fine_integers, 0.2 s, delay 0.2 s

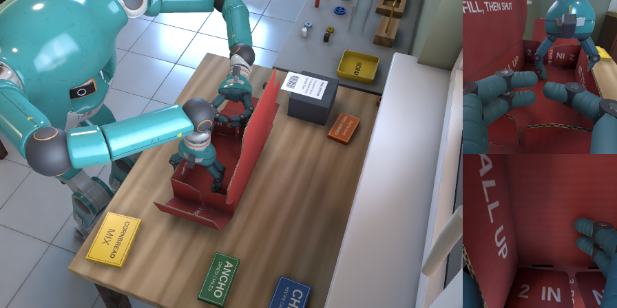R 554 -77 21, -7 -1 -100, 97 24 -7, 76, tips 0 -45 145, 12 46 145, -12 50 145. L 555 69 87, 40 -91 -12, -92 -40 -1, 6, tips 0 12 129, 12 -11 131, -12 -12 132. Base. Camera 1011 -631 1000, -34 53 -78, 84 54 0
55422,-7719,2137,-19060,-24368,758,7558,0,-4485,14545,1151,4575,14541,-1152,4992,14508,55519,6869,8745,16067,-10664,14380,596,0,1193,12945,1151,-1070,13056,-1151,-1155,13183,0,0,0

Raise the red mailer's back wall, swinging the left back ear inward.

55000,-8081,-48,-18734,-24052,1646,6184,0,-4376,14548,1151,4253,14652,-1152,4592,14608,56258,6860,6830,16105,-10264,13938,687,0,1242,12972,1152,-1109,13076,-1151,-1264,13204,0,-4,1
